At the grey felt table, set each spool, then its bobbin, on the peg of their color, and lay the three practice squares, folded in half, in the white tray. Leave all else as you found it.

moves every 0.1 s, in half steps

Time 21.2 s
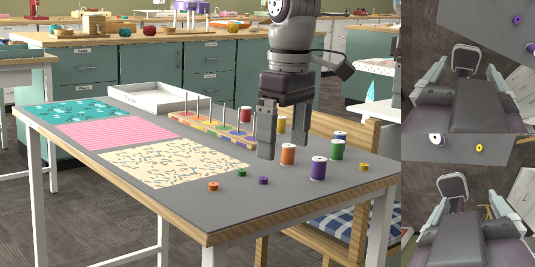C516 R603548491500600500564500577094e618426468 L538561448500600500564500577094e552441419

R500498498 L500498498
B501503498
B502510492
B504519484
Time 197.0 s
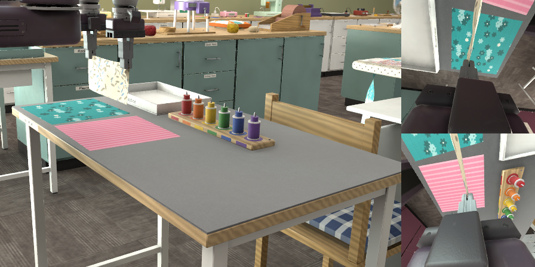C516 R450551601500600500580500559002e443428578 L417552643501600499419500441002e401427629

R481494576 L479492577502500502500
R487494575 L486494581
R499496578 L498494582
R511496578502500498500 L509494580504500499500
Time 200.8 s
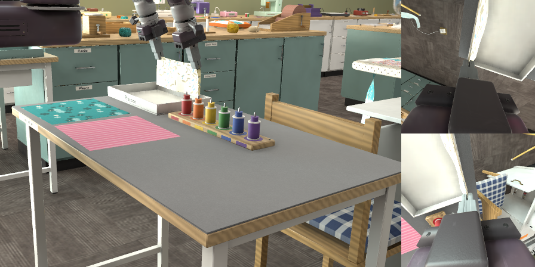C516 R499560667525595518577469556002e457479597 L466560709525595518423530444002e415462657

R494500492500498500500 L497502493502498498500
R488502489500496500500 L494510490502496498500
R481508483500500500500 L487514485500498500500
R475516476 L482516480500502500500
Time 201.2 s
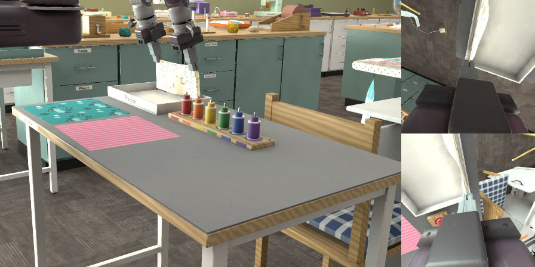C516 R496562665525595519576469557002e457476597 L464563707525595519424531443002e415462656

R471518475500502498500 L479518477
R470518477 L475520476
R470520479502500498500 L473520475502500498500
R470522479 L473522475
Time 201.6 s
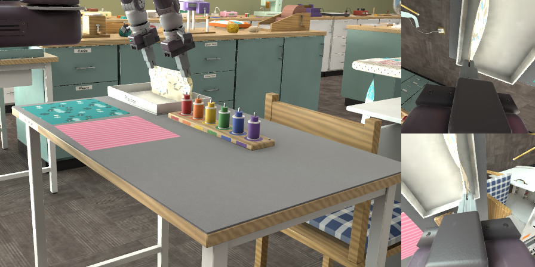C516 R491566661526595519576467556002e454470598 L459567703526595519424532444002e413461655

R472522477 L472522477500500498500
R472522477500500498500 L472524477500500498500
R474524478 L474524478503500497500
R474526480502500498500 L474526478
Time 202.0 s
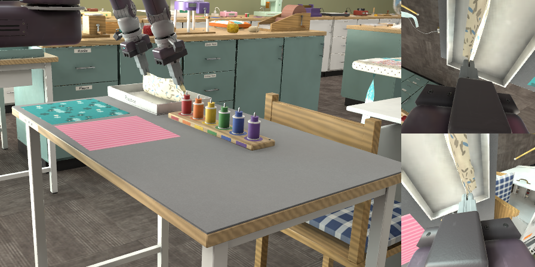C516 R485572656527594520576466556002e451469598 L453573698528594520425534444002e411462654

R474526480503500497500 L476526480503500497500
R474526480503500497500 L476526480
R476528480 L476528480
R476528480502500498500 L476528480500500498500
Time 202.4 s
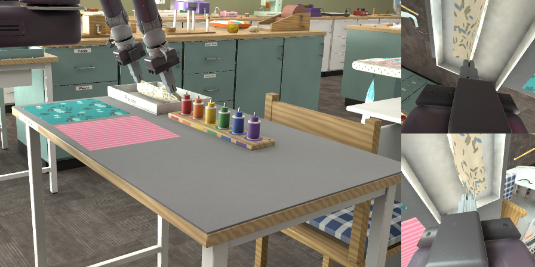C516 R479578653529593521575464555002e449470598 L448580694529593521425536444002e407467652

R476530478 L478528481503500497500
R476528480500500498500e488514506 L478526481
R478524481500500498500 L478524481
R478520481 L477522483
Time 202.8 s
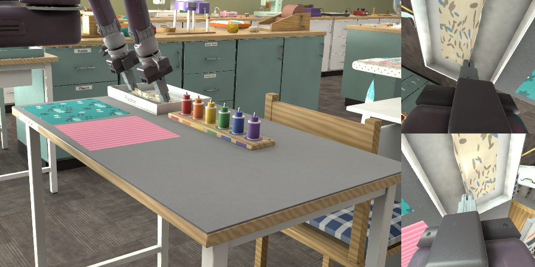C516 R474584649530593522575463555002e446473599 L443586690530593522425537445002e403473647

R481516483e494506501 L481516485e479524483
R489510487 L486510489
R494504492
hold
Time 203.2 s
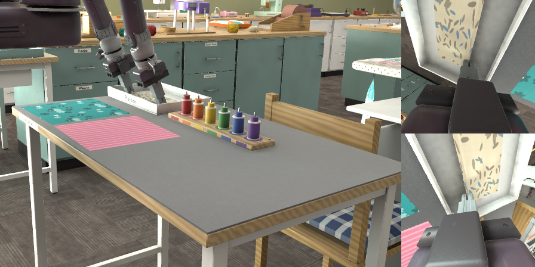C516 R472587647530593522575463555002e445474599 L441588689530593522426537445002e400477644

hold
hold
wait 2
R501498494
hold
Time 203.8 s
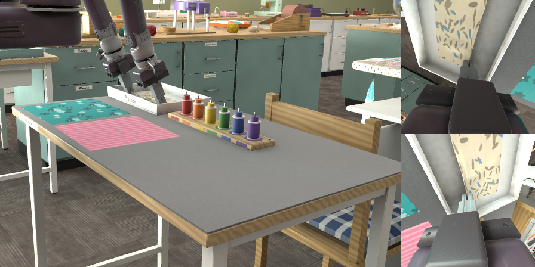C516 R472587647530593522575463555002e445474599 L441588689530593522425537445002e400477645

hold
hold
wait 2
R499498496500500500518 L498498498500500500518
hold
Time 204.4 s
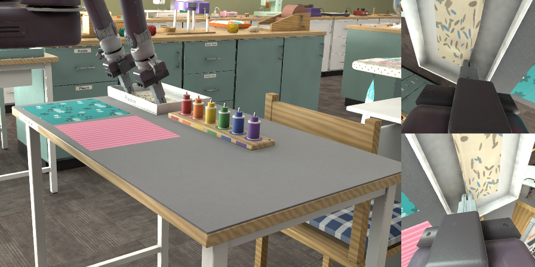C516 R472587647530593522575463555004e445474599 L441588689530593522425537445010e400477645

hold
R500498498
hold
hold
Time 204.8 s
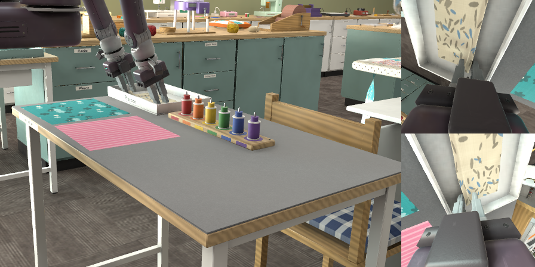C516 R472587647530593522575463555020e445474599 L441588689530593522425537445020e400477645

R499494496 L499494496
R495488493 L495488493
R490480490500500502500 L490480490500500502500
R485470486497500505500 L485468486497500505500
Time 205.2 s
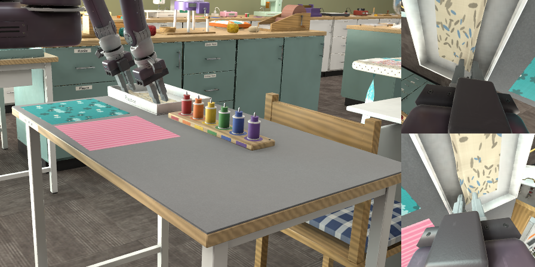C516 R472585646530593522575463555020e444472598 L440586688529593522425537445020e399474644

R483460486494500509500 L483460486494500509500
R483454484491500512500 L483454486491500512500
R483452484489500514500 L483452484489502514500
R485452484489500514500 L485452484488502516500
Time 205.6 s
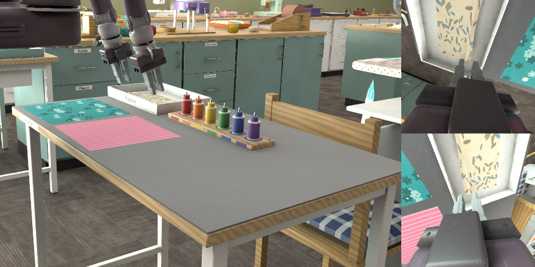C516 R468575644522596516577472557020e445461598 L436577685523596516423528443020e402461648

R485456486491500514500 L485456486491500514500
R488466489493500511500 L488466489493500511500
R492480492494500507500 L490478492494500507500
R495490495
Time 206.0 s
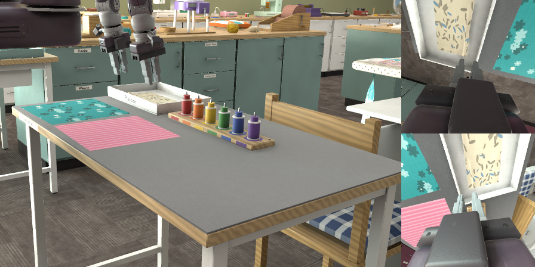C516 R466568642515598511579481558020e445455596 L434570683515598511421519442020e404452650

R498496498500500502500
L500498498500500502500
hold
hold
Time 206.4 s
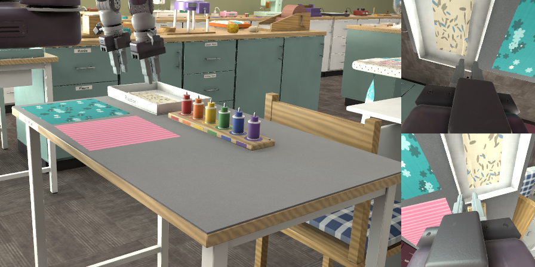C516 R466568642514598511579482558020e445455596 L434570683514598510420517442020e405452650

R488498489500500502526 L488498491500498500526
R475498482497500503500 L475498484500498502500
R459500474497498503500 L457500474497498503500
R446502467497498505500 L442500465495498505500
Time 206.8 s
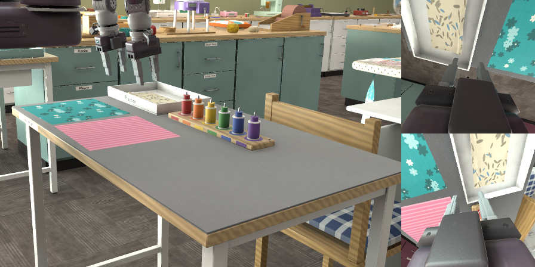C516 R461568639513599509579484559046e443453596 L429570681513599509421516441046e402450649

R437500461494498507500e487492501 L433502458494500507500e481484502
R433500458494498507500 L430502456494500509500
R432502458494498507500 L430502458496498509500
R432502458494498509500 L428502455494498509500
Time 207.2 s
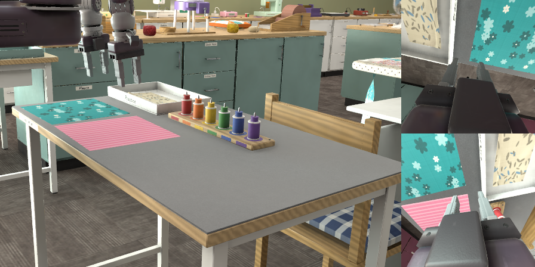C516 R447569631508600506579490561046e437450596 L414570672507600506421509440046e397447649

R432502458494500509500 L428502455494498507500
R432504458494498507500 L426506457494498507500
R432514458494498507500 L428514457494498509500
R435522461494498509500 L433524458494498507500
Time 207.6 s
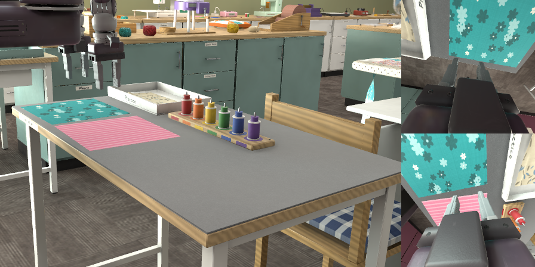C516 R432571622503600502579497562046e429448596 L399572663502600501421502438046e391446649

R446536465 L445536463497500505500
R458544470 L456544468
R472540479 L470540477
R485528486 L483528486
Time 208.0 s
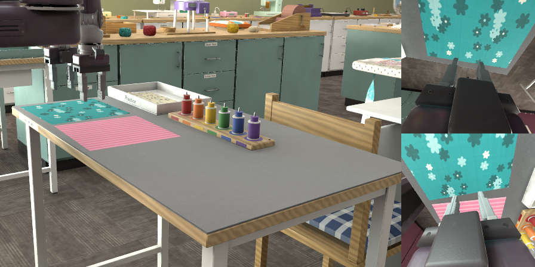C516 R423579616501600500578500562046e423454598 L390580657500600499421500438046e386453648

R494514492 L492514492
hold
hold
L500498498
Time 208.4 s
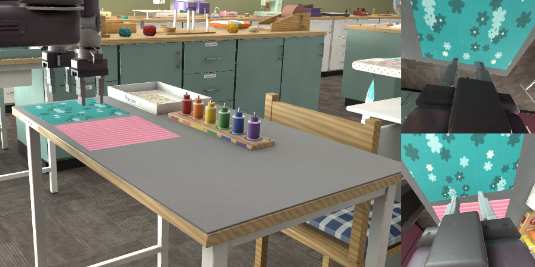C516 R422581616500600500578500562046e423456599 L389582656500600499421500438046e385455648

hold
R498500498
R498504498 L500504498
R498510498 L498510498
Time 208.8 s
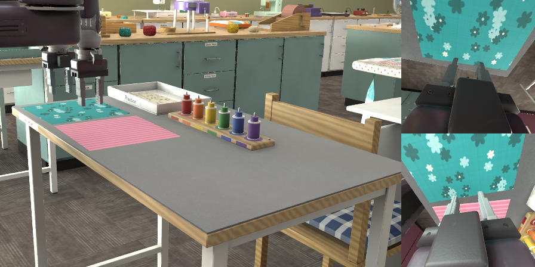C516 R422582616500600500578500562046e422457599 L389583656500600499421500438046e385456648

R499520496 L498516498
R499526496 L498522498
R498528498 L498526498
R498528498 L500526500
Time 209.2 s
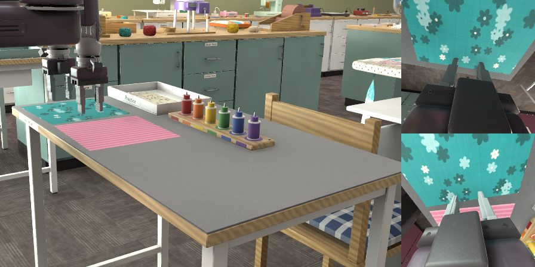C516 R422588615500600500578500562046e422462600 L388589656500600499421499438046e385461648

R500522498 L500520498
R501514496 L500512498
L498504498
R498500498
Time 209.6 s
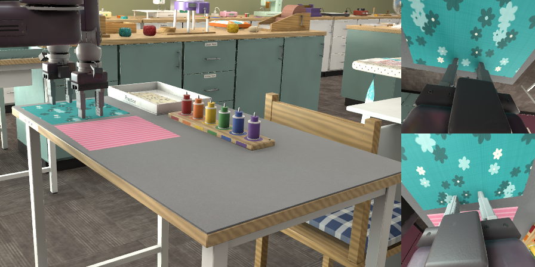C516 R422591615500600500578500562046e422465601 L388592656500600499421500438046e385464648

hold
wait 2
R500500498 L501500496
hold
R500500498 L500500498
